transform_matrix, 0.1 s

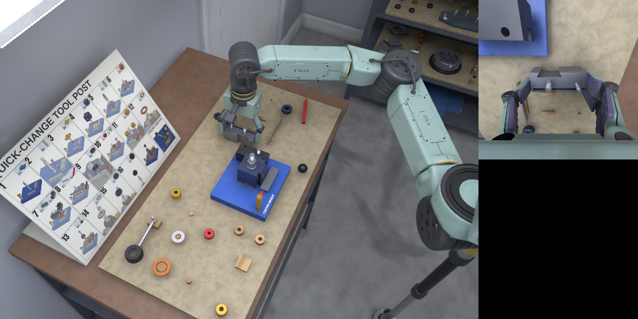R 763 -103 42, 1 0 -100, 100 6 1, 86. Base. Camera 421 551 906, 28 -53 -80, -87 -48 1
matrix: -0.062 0.998 0.008 0.763 0.998 0.062 0.000 -0.103 -0.001 0.008 -1.000 0.042; gripper: 0.086
base: 0.000 0.000 0.000

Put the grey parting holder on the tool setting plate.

matrix: -0.062 0.998 0.007 0.763 0.998 0.062 0.000 -0.103 -0.001 0.007 -1.000 0.049; gripper: 0.077
